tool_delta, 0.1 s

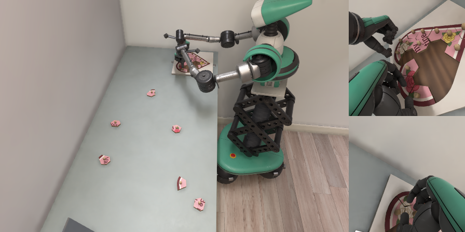R 56 1073 1745, 1 100 1, 29 -1 96, 11, tips 18 28 106, 18 65 108, 6 43 74, -10 40 66, -22 39 60. L 60 1070 1576, -1 100 0, 2 0 -100, 10, tips 18 -29 107, 17 -66 108, 6 -43 74, -10 -41 65, -22 -40 59. Base. Camera 1942, 0 70 71, 100 0 0

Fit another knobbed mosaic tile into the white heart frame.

R500500500t500500500i500500500m500500500r500500500l500500500 L500500500500500500501t500500500i500500500m500500500r500500500l500500500 B500503503
